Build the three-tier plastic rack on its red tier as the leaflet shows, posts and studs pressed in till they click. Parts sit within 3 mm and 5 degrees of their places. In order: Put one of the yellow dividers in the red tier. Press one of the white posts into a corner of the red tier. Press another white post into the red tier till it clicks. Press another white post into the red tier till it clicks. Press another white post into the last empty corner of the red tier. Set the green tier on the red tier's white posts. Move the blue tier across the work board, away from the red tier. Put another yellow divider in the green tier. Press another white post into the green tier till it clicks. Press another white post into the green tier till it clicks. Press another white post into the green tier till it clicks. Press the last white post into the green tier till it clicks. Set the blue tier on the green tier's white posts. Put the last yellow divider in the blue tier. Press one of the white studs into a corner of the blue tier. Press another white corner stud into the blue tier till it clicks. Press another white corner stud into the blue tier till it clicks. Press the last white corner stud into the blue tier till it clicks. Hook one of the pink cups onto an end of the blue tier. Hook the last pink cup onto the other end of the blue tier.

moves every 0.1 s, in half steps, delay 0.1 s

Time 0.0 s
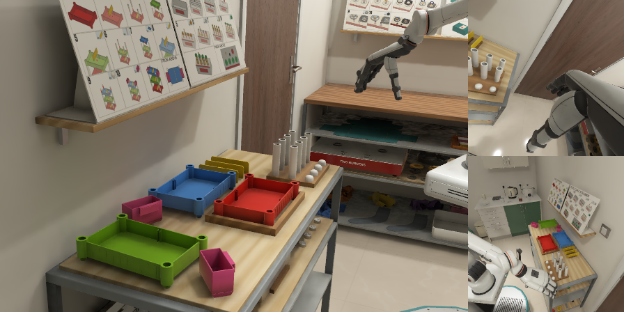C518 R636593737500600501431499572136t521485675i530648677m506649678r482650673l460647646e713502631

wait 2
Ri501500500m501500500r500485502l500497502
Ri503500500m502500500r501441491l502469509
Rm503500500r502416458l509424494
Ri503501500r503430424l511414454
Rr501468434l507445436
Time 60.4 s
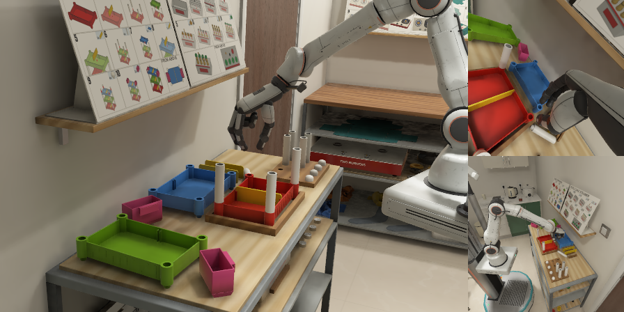C518 R518621655497600502401497489031t521539677i533591678m509593678r486557594l470555584e632507622

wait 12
Ri500502501
Rt499491502i499513503m499491494
Rt499473503i496529503m498474473
Rt500457500i493539500m499469449
Rt501462498i493539496m501482444
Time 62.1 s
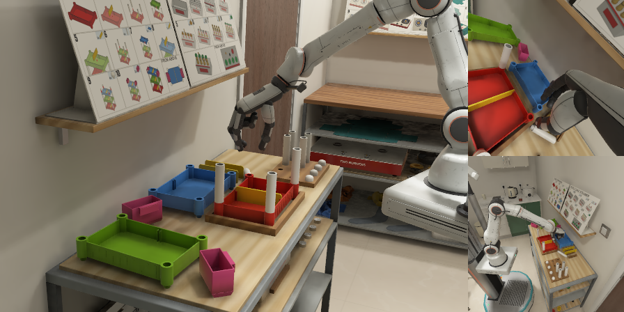C518 R518621655497600502401497489046t521528679i532609681m507582668r486557594l470555584e632507622

Rt501472496i492525495m502493462
hold
Rm501499491
Rm500500494
hold
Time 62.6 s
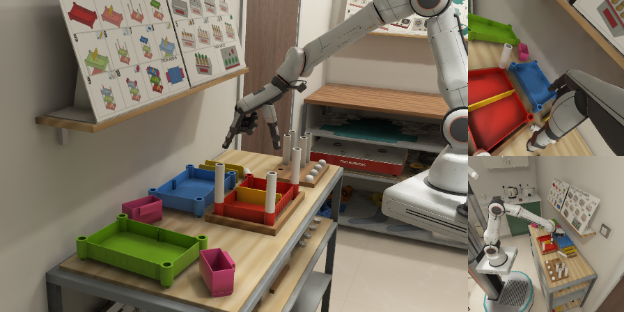C518 R518621655497600502401497489098t522485675i522648676m509561610r486557594l470555584e632507622

hold
hold
R503502510496500499500t500507502i500498501
R504508520490500501500t500513502i500493502
R503516537482502502500t500516501i500489501
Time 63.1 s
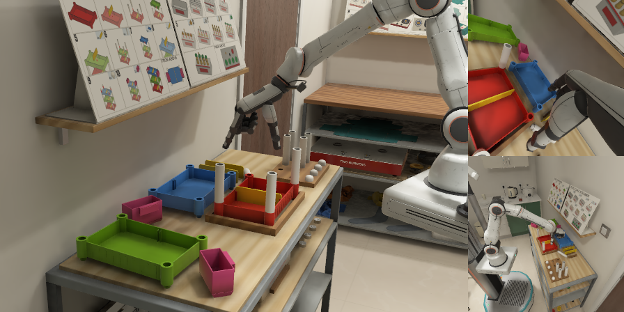C518 R518622656497600500401497489095t522488676i522647677m509562606r486557594l470555584e631507622

R504524551473502502500t500511500i500489501
R503528560469502502500t499509500i499489500
R504530566467502502500t499511500i499488500
R504538566467504502500t500512500i500489500
R504548564468504504500t500510500i500489500
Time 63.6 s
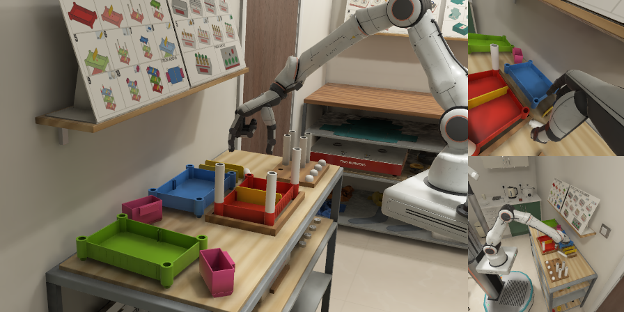C518 R518629670495596474401493491064t521508677i521627678m509562606r486557594l470555584e623515637

R504554551473504502500t500509500i500489500
R504550539482504502500t500509500i500489500
R502538520t500509500i500489500
R502526506t500509500i500488500
R501510497t500509500i500487500
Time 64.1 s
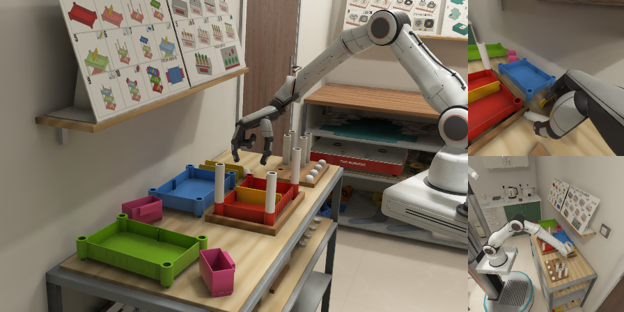C518 R519641680493590457401490495041t521523677i521610678m509562606r486557594l470555584e616530653

R504502499500500500500t500510500i500487500
R502498499t500510500i500494500
Rt500504500i500495500
Rt500504500
Rt501505499i501492499m500500499r500500499l500500499
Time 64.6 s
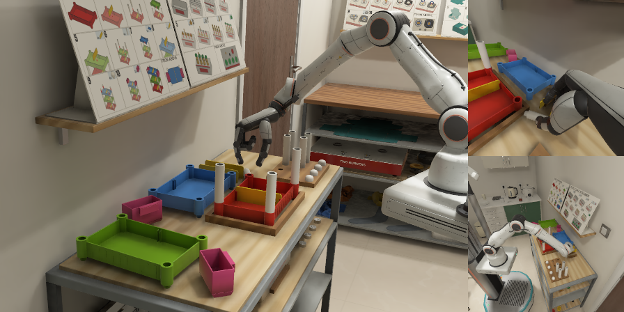C518 R519642679493590457401490495022t521535677i522597678m509561605r486557594l470555584e615530654

Rt500503500i500499500m500501500r500501500l501500500
Rt500501500r500500501
R503500501i499503500m500500501r500500501l500500501
R503514501
R503528501
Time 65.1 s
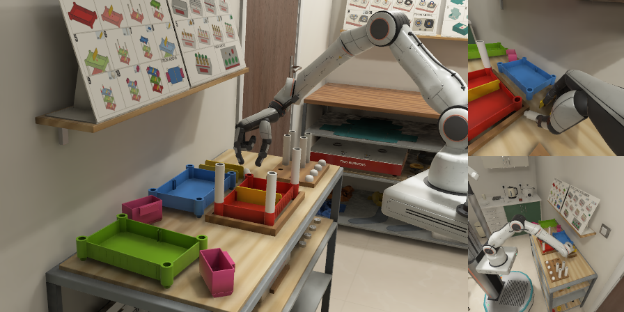C518 R519643680493590457401490495019t521538677i522595678m509562605r486557594l470555585e615530654

R503542501
R503546501
R504542499
R504528499
R502512499
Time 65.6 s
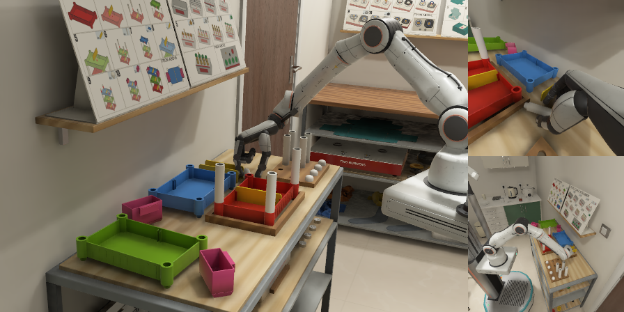C518 R519654680493590457401490495019t521538677i522595678m509562606r486557594l469555585e612536657

hold
hold
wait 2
Rt500506500i500495500
hold
Rt500506500i500495500
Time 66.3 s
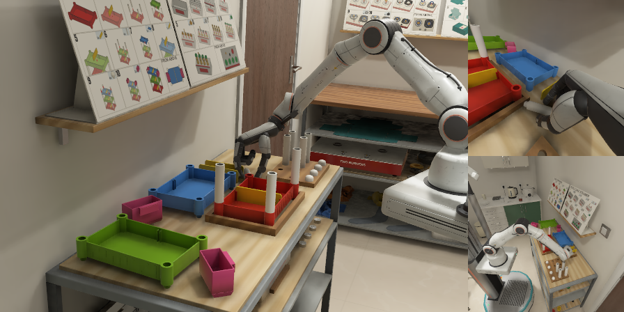C518 R519655680493590457401490495015t521541677i522593678m509562606r486557594l469555585e612537658

Rt500505500i500495500
Rt500505500i500495500
Rt500505500i500498500
Rt501510497i502489497m500500498r500500498l501500498
Rt502521492i504478492m500500495r500500496l501501496
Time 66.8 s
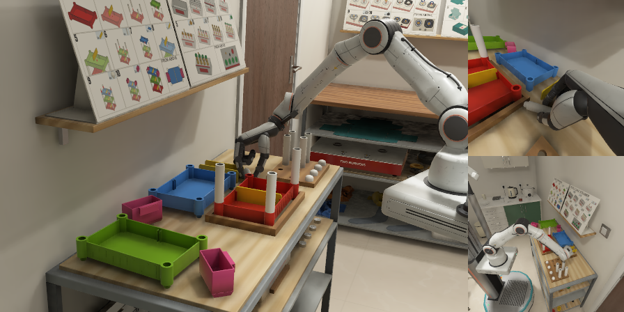C518 R519655680493590457401490495007t522547677i522589679m509562606r486557594l469555585e612537658

Rt503531488i506468487r500500496
Rt503531488i505468487m500500495r500500496l501501496
R502490499t503532488i504468487m500500495r500500496l501501496
R502476499t503533487i503467486r500500496
R502460499t504534486m500500496r500501496l500501497
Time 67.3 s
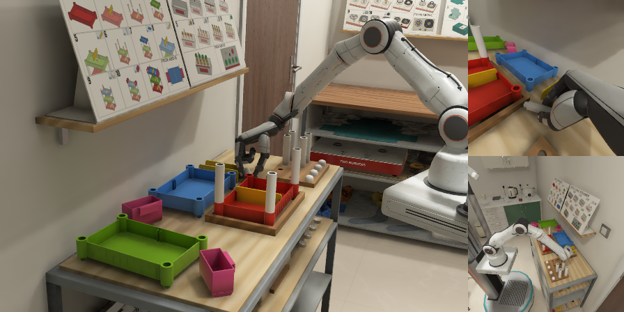C518 R519654680493590457401490495005t522548676i522586678m509562598r486557587l470557578e612536657

R502448499t504535486i506466486m500500496r500501496l500501497
R501442497502500499500m500500496r499501496l500501497
R501444491506502500500m500500496r499501496l500501497
R500440481513504500500i499466485m500501496l500501497
R498436467521506501500t510533487r500502498
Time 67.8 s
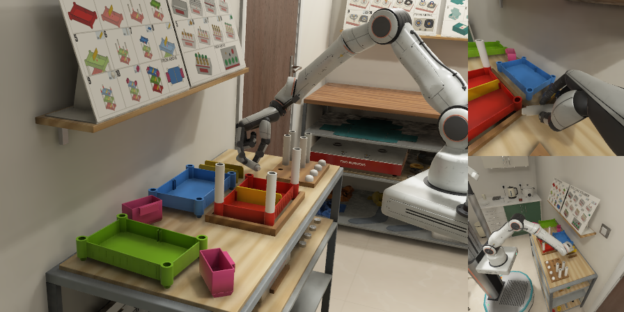C518 R519641679492592461401490496001t517550675i531584678m509562592r486558582l469559574e616529652

R497432459530506501500t506522491i500480490m500502498
R496434455534508500500m500501499r500502499
R496436455535508499500t505493504i498508504m499498516r500498514l501496512
R497442457535506499500t505495504
R495446459535506499500i497506504
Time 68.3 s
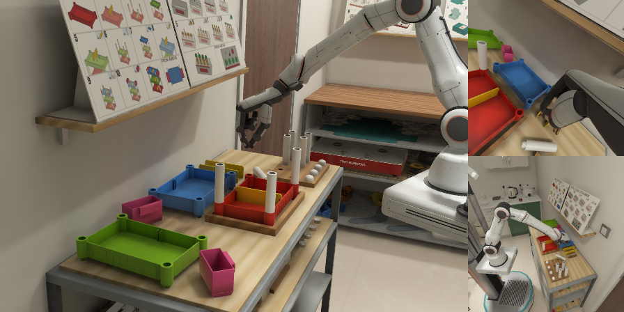C518 R517624669490599489400490501000t517559674i525576676m509561598r486558587l470556579e627511632

R497462472525504498500t502502501i499500501
Ri500496500
Ri501494500
Rt500502500
Rt501510497i502489496m500500499r500500498l500500499
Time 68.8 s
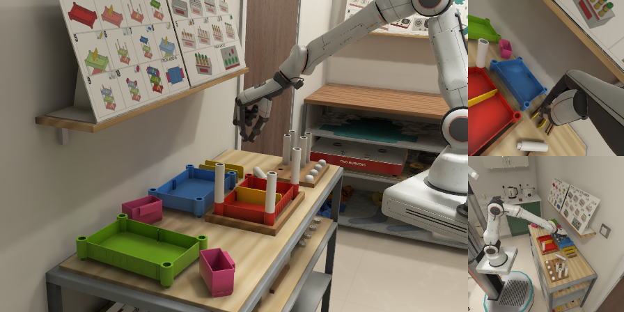C518 R516618665491600504400491502000t521558676i523577679m508561605r486557594l470555584e633506623

Rt502525491i504476489m501500496r500500496l500501497
Rt502517494i503484493m501500495r500500496l502501496
R503498501t501511496i502489496r500500497l501501497
R504502507496498499500t501503498i501497498m500499500r500500499l501500500
R507508517491496499500t500487500i499511500m500500503r500500502l500500502
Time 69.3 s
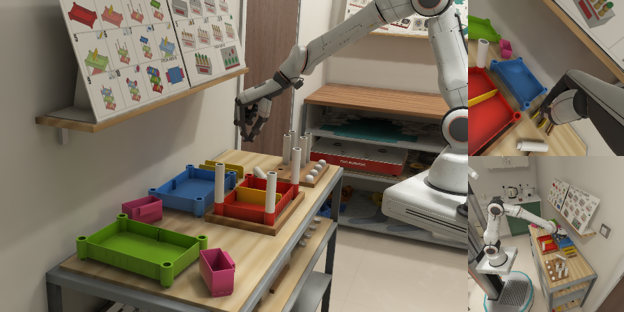C518 R516618665491600503400491502000t521560676i524575678m509561601r486557590l470556580e633507623

R512516530485494499500t500477500i498523501m499501505r500500503
R515522541477492499500t500478501i498520501m500501503r500500503l500500503
R517526551472490498500t500487500m500500502r500500502
R516530556470488497500l500499502
R516530556467490496500t500499500
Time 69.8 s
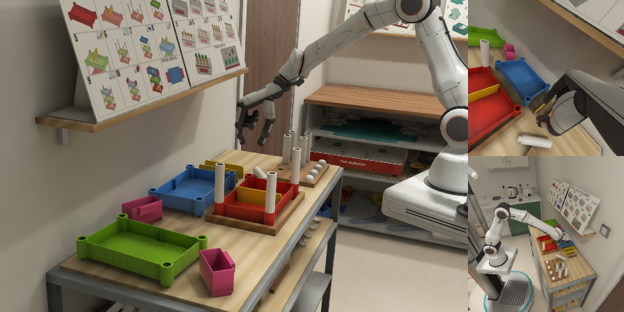C518 R519624675494598484400493496021t521537676i522596678m509562606r486557593l470556584e627512633

R518532555468490493500t500500501
R517534553470488493500
R515538554470486493500t500501500
R513544555473484494500
R515548552473486494500
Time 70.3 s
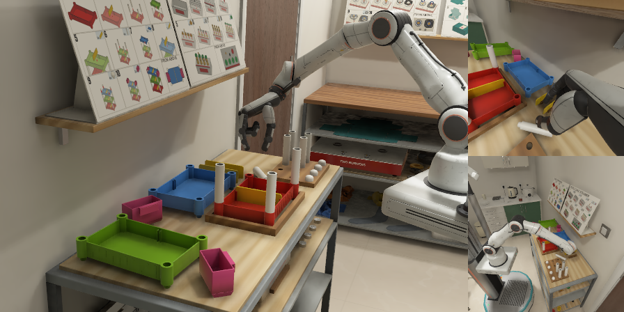C518 R524633688503590456401496484021t521537677i522597678m509562606r486557594l470555585e617530655

R511548541479488494500
R510546530484490495500
R505536515491494497500t500501500
R504526505
R501510497
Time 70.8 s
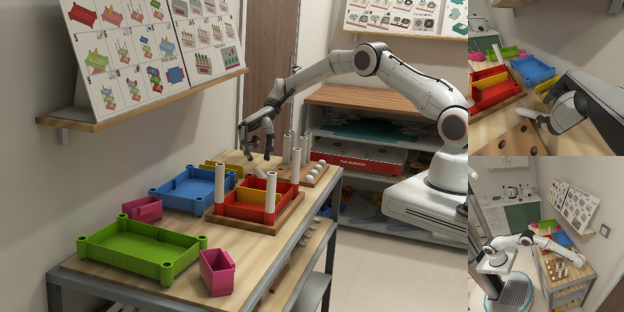C518 R527645696512582444403497476020t521537676i522597678m509562606r486557594l470555585e611555671

hold
hold
hold
hold
R502510499
R503524501502502499500
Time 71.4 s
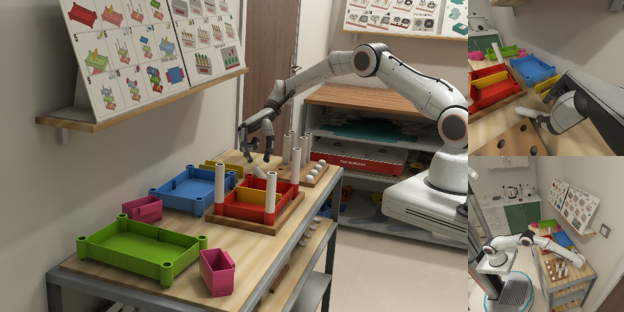C518 R527646696511582444403497476020t521538676i522597678m509562606r486557594l470555585e610556671

R503536501
R502540499
R502534499
R502524499
R502510499
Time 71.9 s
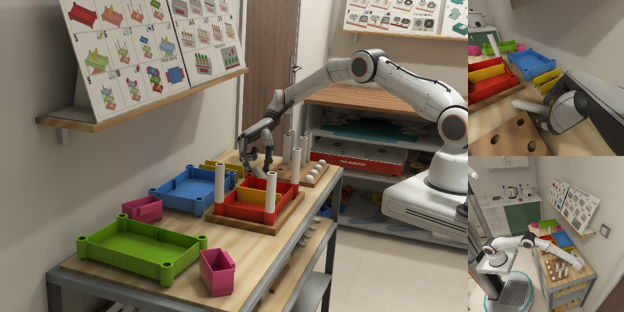C518 R527656697511582444403498477020t521538676i522597678m509562606r486557594l470555585e609561672

hold
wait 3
R501502497
R502506499t499499500
hold
R501506497
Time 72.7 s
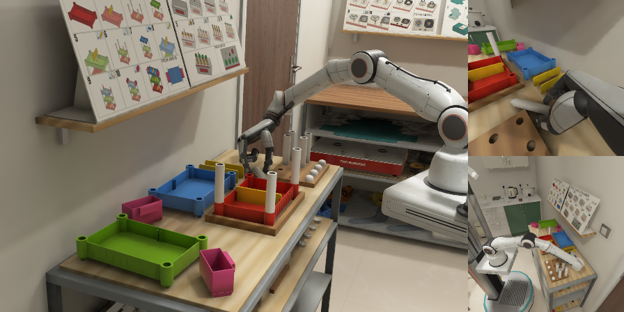C518 R527657697511582445403498477020t523538676i522597678m509562606r486557594l470555585e609562672

Rt497499501
hold
Rt497501500i499498500
Rt498505500i500496500
Ri500495500
Rt498505500i500495500
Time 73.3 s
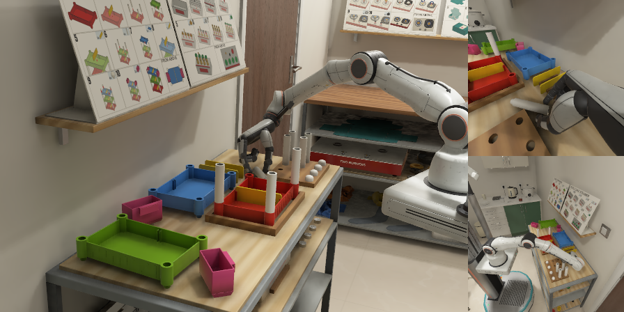C518 R527657697512582445403498477018t523539677i522594679m509561606r486557594l470555585e609562672

Rt498506499i500495500
Rt498506499i500495500
Rt497506499i500495500
Rt497505500i500494500
Rt497501499i500498499
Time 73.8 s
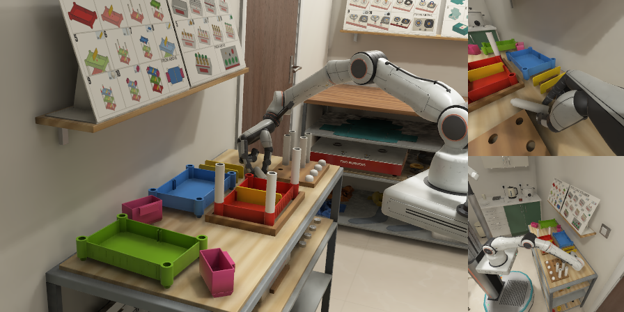C518 R527657697511582444403498477010t524543677i522588679m509561606r486557594l470555585e609562672

Rt498505498i501494498m500500498r500500499l500501499
Rt499509497i502490497m500499495r500500496l501500496
Rt499511497i502489497l501501496
R503504497m500500495r500500496l501501496
Ri501490497m500500495r500500496l501501496
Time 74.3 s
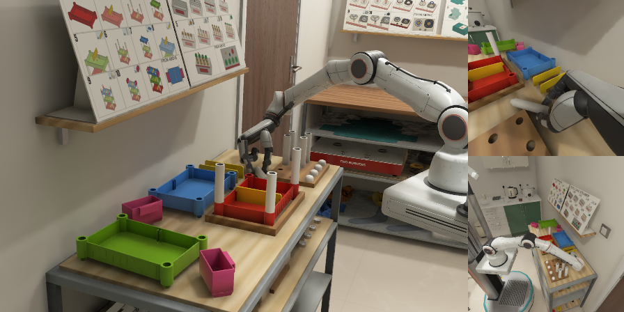C518 R527657697511582444403498477008t524544676i523585678m509561601r486557590l470556581e609562672

Rr500500496
Rm500500496r499501496l500501497
Rm500500496r499501496l500501497
hold
Rm500500496r500501496l500501497
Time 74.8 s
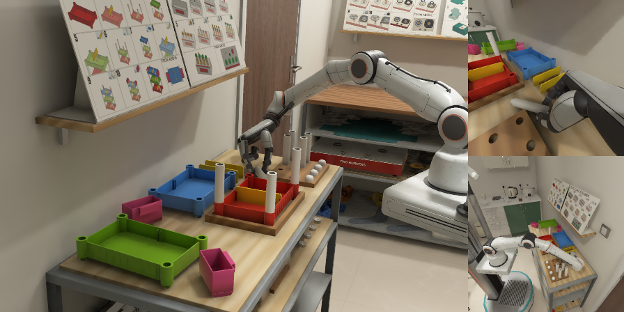C518 R527657697511582445403498477008t524544676i522585678m509561594r486558584l470558576e609562672

hold
Rm500501497l500501498
Rm500502498r500502498l500501498
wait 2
R501500497
R501496497
R501490497
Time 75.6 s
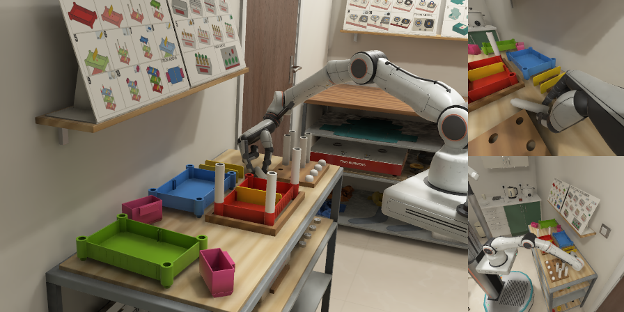C518 R527657697511582445403498477009t524544676i522585678m510563590r486560579l469559572e609562672

R502484499t499510498i501491497m500501499r499501500
R502480499t500506499i501494498
R502480499t500505499i501496499m499500501r499500501l501499502
R502478499m499499503r500499502
R502478499r500499503l501499503
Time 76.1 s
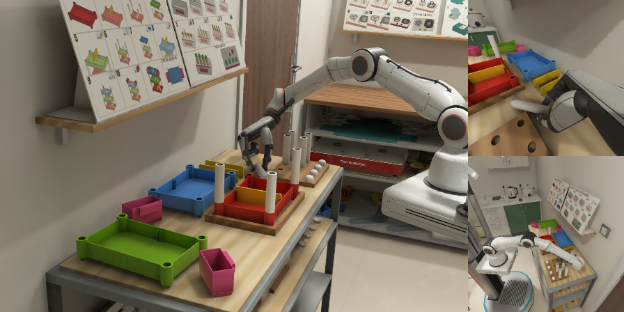C518 R527653697511582445403497477010t523544677i522586678m510564589r485561580l469559572e609559672

R502484499m500499503
hold
hold
hold
hold
R502484499
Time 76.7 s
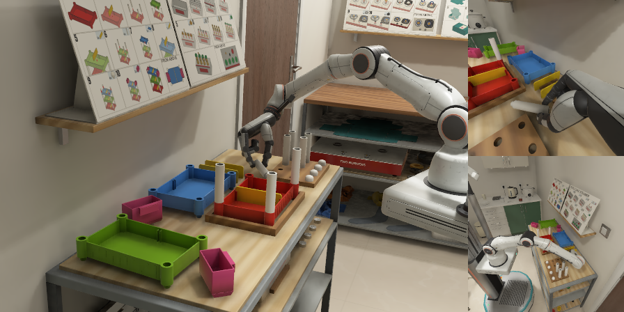C518 R527650697511582444403498477009t523544676i522586678m509563593r486560583l469558575e610558671

R501468497
R500454487507502502500t501506499i500494498
R498450475516504503500t501505499
R497446463523508505500t501506499
R497446457529510505500t501508498i501493498m500500499r500500499
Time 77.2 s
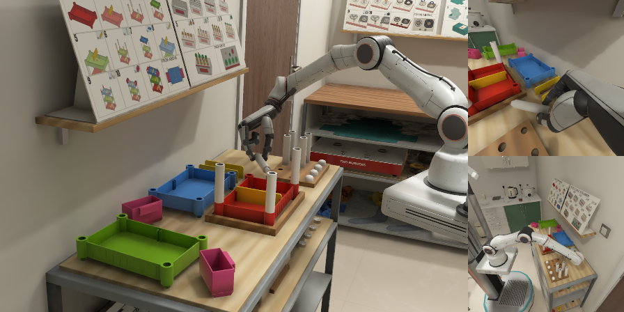C518 R526642694509585449402497478009t523544677i522586678m509563593r486560583l469558575e612547667

R495448451533510506500t501509498i501492498m500501498r500501498l500500499
R494446449534510508500t501510498i501491498m500501497r500501497l500501498
R495446447535510505500t501511497i501489497
R494446447535510505500m500500498r500501498
R492448448535510505500i502489497l501500499
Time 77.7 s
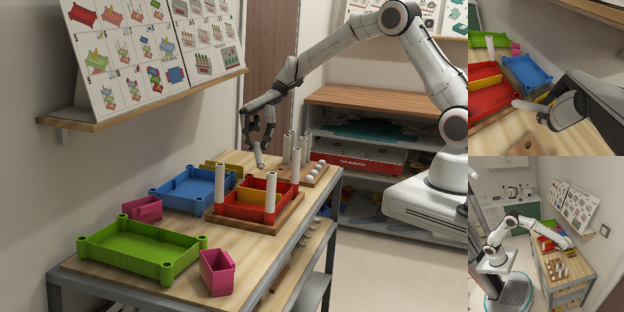C518 R524629683500597476401497488009t523545677i522586678m509564591r486560581l469559573e622520645

R492452450535510503500
R492452450536508501500
R493456452538506500500
R493462458534506502500
R495472466530506501500
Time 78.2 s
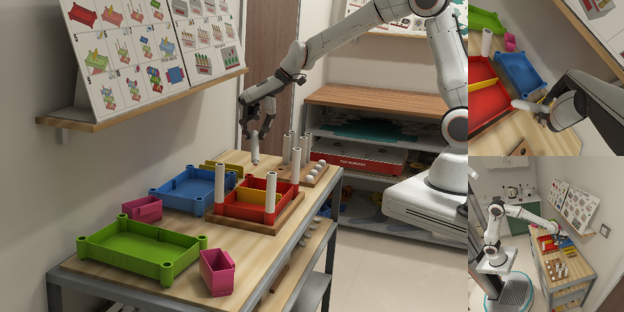C518 R520617671497599510400497496008t524545676i522586678m509564590r486561580l469559572e634506623

R495478472525504500500
R496484476523502501500
R498488480519502500500
R498492482517502501500
R500492485517502501500
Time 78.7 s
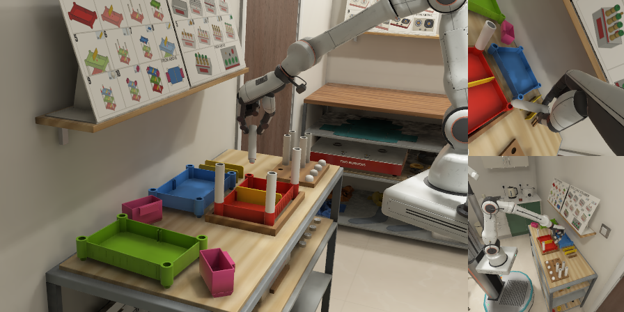C518 R519611665497594533400497500008t524545676i522586678m509564590r486561580l469559572e640503615

R501494485515504500500
R502496487515504500500
R500498487517502501500
R501500485519502500500
R501500485521502500500
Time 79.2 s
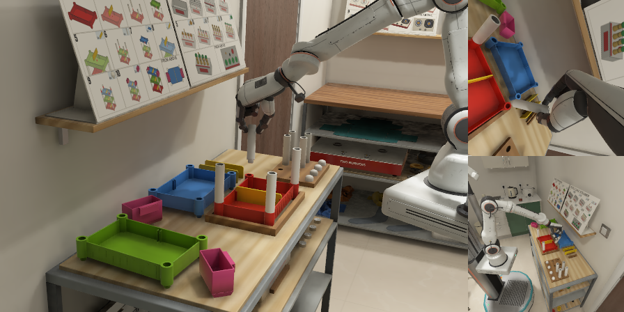C518 R518610661498589546400496502008t524545676i522586678m509564590r486561580l469559572e641503612

R501502483523504499500
R500506481525504500500
R500510479530502501500t502510497
R499512477534502500500
R500516479531504498500
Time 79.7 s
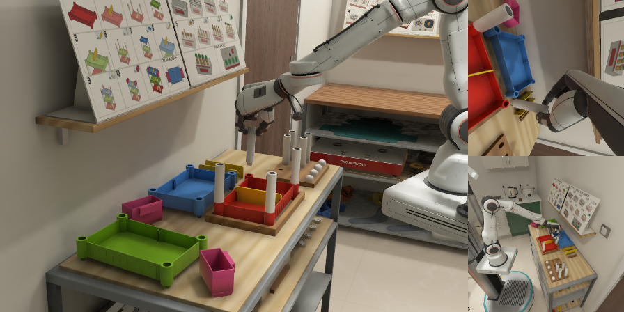C518 R517611657499576565400496504008t524545676i522586678m509564590r486561580l469559572e637504609

R501520485525502498500
R503522491516500499500
R503522497
R502516499
R503508501t500508498i501490497
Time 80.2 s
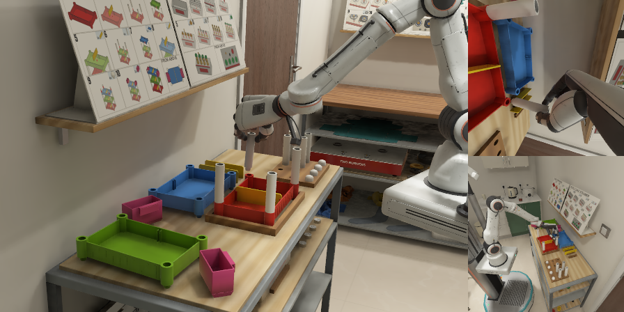C518 R517616654501563578400496505008t525545676i522586678m509564589r486561580l469559572e629506606

Rt499505499i500494498
Rt498504499i500495498m500500501r500500501l501500501
Rt499504499m500500503r500499502l501499502
Rr500499503
Rm500499503l500499502
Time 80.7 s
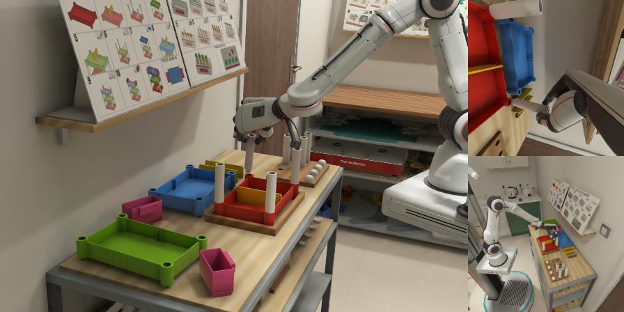C518 R517617654501563578400496505009t524544676i522586678m509563591r486561581l469559573e628507606

hold
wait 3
R503498503
hold
hold
R502500499502500499500
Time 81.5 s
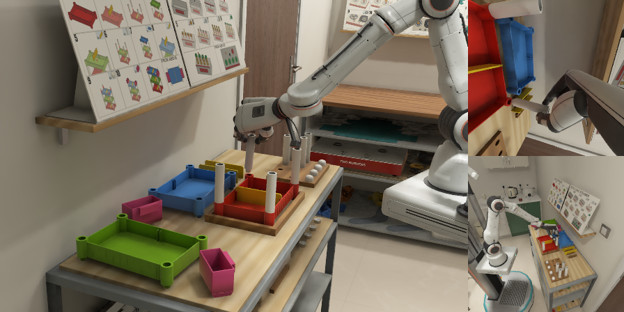C518 R517617654501563578400496505009t524544676i522587678m509562593r486560583l469558575e628507606

R501504497504500494500
R499508498508500491500
R499508498504500492500
R502508499501500497500
R503506501
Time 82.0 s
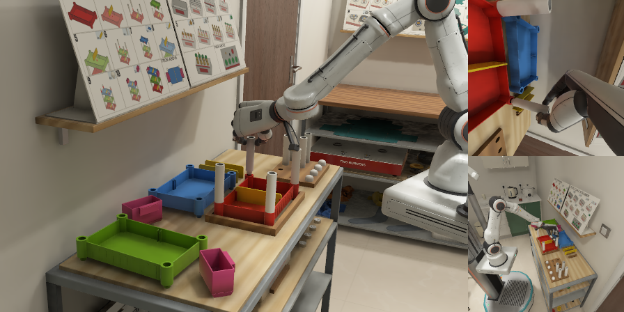C518 R517619654505560580400501505009t524544676i522587678m509562593r486560583l469558575e625508606

R502510499
R502510499
R503510501
R503506501
hold
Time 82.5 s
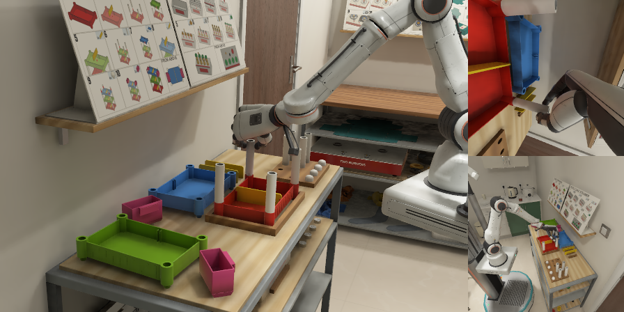C518 R517622654505560580400501505009t524544676i522587678m509562593r486560583l469558575e623509606

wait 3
R503500501
R503504501
hold
hold
Rt501506499i501494499l501500500
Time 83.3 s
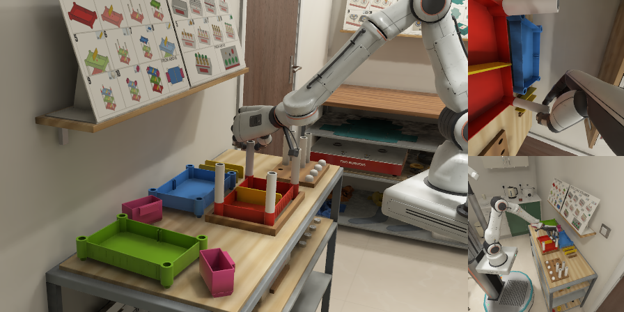C518 R517622654504560580400501505009t524544676i522587678m509562593r486560583l469558575e623509606

Rt500505499i500495499
hold
Rt501506499i501493499
Rt501507498i501492498m500501499r499500499l500501499
Rt501508498i501491497m500501497r499501498l500501498
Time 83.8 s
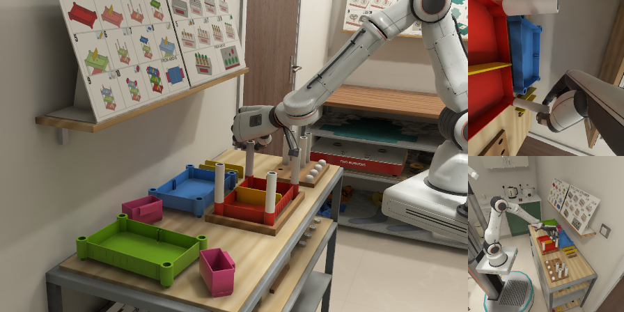C518 R517622654504560580400501505008t524545676i522587679m509562593r486560583l469558575e623509606

Rt501506499i501493498m500501498
Rt500502500i500498500m500499500r501500500l500499500
Rt500499500i500501500m500499502r501499502l501499501
R502498499t500499500i500502500
R502494499t500498500i500502500r500500501l501500501
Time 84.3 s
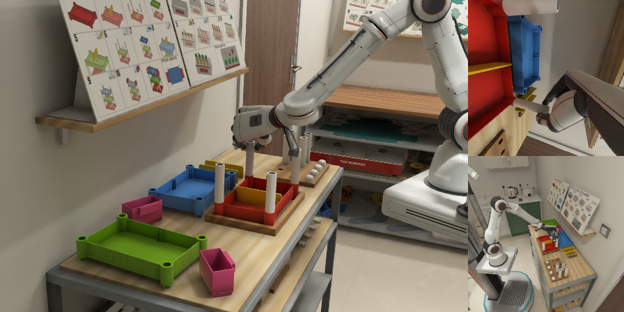C518 R517622654505560580400501505010t523543677i522588679m510562592r486560583l469558574e623509606

R503488501t500498500i499503500
R504478501t500494500i499507500m500500502r500500502l500500502
R508462498t499495500m500498505r499499503l500498505
R513450496t499497500m500497506l500498506
R519450494m499498506r499499503l501499506
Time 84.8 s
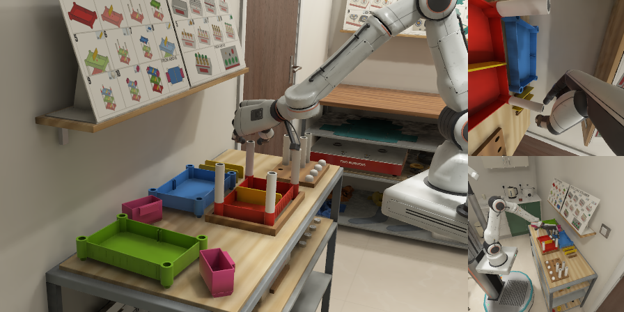C518 R517616654504560580400501505019t523538677i521595679m510561596r486559586l469557578e626508606

R521456493t499500500m499500503r500500503l501499504
R517468494m499500503r500500503l501500503
R511480496m500501503r500500503
R506492498r500500503
R503496501m500501502l500500501
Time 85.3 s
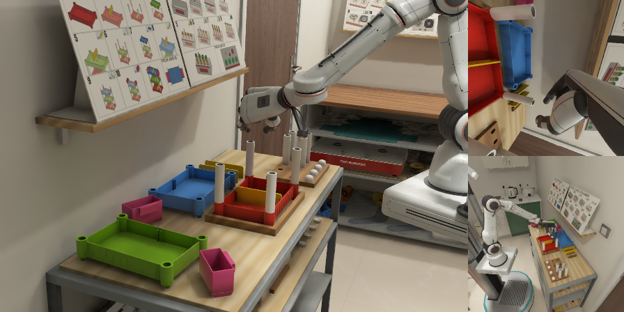C518 R521608652504560580400501505019t522537677i521596679m509560602r486559590l470556584e635504605

Rm500501502r500499502
Rm500501502r500499502
Rl501500500
Rt499495501i501507501m499501507
Rt499479503i500524503m498505530
Rt499463502i508540501m497535560
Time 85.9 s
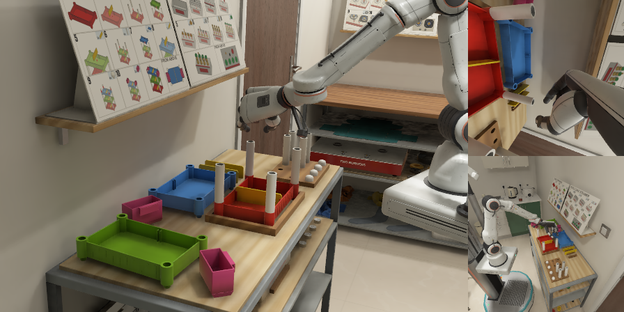C518 R521608652505560580400501505025t521535677i522601679m509561609r486558593l470556585e635504605

Rt501459499i508540498m498568564
Rt501467495i508524496m500579539
Ri506513497m503547514
Rm503525500
hold
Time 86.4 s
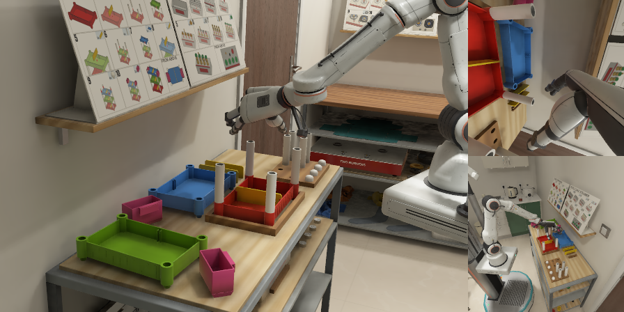C518 R521608652504560580400501505136t522485675i532643679m508642679r486558593l470556585e635504605

hold
hold
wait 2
R503498501494500500500t500510502i500496501m500496500
R503496501487498500500t500516502i500491501m500491500
R504494505479496500500t500517501i500490500m500489500
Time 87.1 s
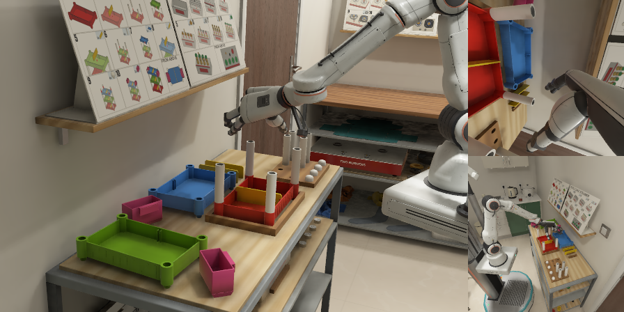C518 R521608652505561579400501505136t522486675i533645678m509648678r486558593l470556585e636504605

R504494505471494501500t499512500m500488500
R504492507465494503500t499511500i501493499m500488500
R504492507463496503500t500513500i500490500m500488500
R502492506467496502500t500513500i500489500m500488500
R500492506471496501500t500511500i500490500m500488500
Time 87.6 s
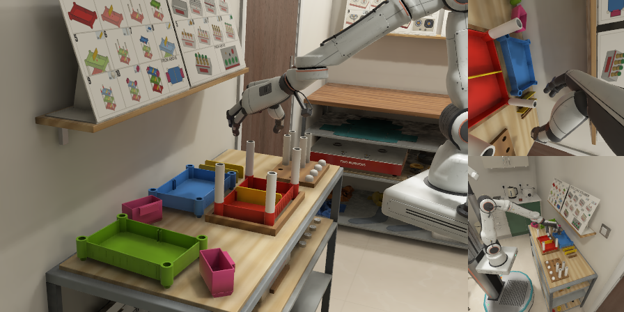C518 R522608652500580561400501500098t521510677i534630678m509629678r486558593l470556585e644502608

R500492506475498502500t500509500i500490500m500488500
R502496506477498501500t500508500i500489500m500488500
R502496506479498500500t500508500i500489500m500488500
R500496506480498502500t500508500i500488500m500488500
R500498506482498502500t500509500i500488500m500488500
